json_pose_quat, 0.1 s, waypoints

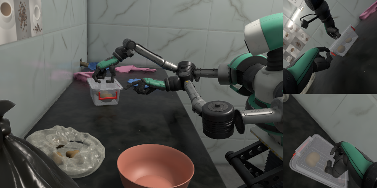R 745 -295 76, 9 1 -100, 97 21 9, 11, tips 17 29 104, 18 67 107, 6 44 74, -10 40 66, -22 39 60. L 596 -177 51, 63 6 -77, -76 25 -60, 0, tips 32 -78 94, 29 -110 121, 5 -41 64, -10 -38 59, -22 -38 54. Camera 693 871 412, -11 -95 -31, -99 9 6
{"right": {"position": [0.745, -0.295, 0.076], "rotation": [0.031, 0.627, 0.778, 0.030], "gripper": 0.011, "thumb": [0.017, 0.029, 0.104], "index": [0.018, 0.067, 0.107], "middle": [0.006, 0.044, 0.074], "ring": [-0.010, 0.040, 0.066], "little": [-0.022, 0.039, 0.060]}, "left": {"position": [0.596, -0.177, 0.051], "rotation": [0.284, -0.584, 0.738, -0.183], "gripper": 0.000, "thumb": [0.032, -0.078, 0.094], "index": [0.029, -0.110, 0.121], "middle": [0.005, -0.041, 0.064], "ring": [-0.010, -0.038, 0.059], "little": [-0.022, -0.038, 0.054]}}

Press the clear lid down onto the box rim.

{"right": {"position": [0.748, -0.296, 0.056], "rotation": [0.026, 0.627, 0.778, 0.026], "gripper": 0.012, "thumb": [0.018, 0.026, 0.108], "index": [0.018, 0.066, 0.108], "ring": [-0.010, 0.040, 0.065]}, "left": {"position": [0.600, -0.178, 0.047], "rotation": [0.282, -0.584, 0.739, -0.182], "index": [0.028, -0.110, 0.122], "middle": [0.005, -0.041, 0.063], "ring": [-0.009, -0.038, 0.059]}}
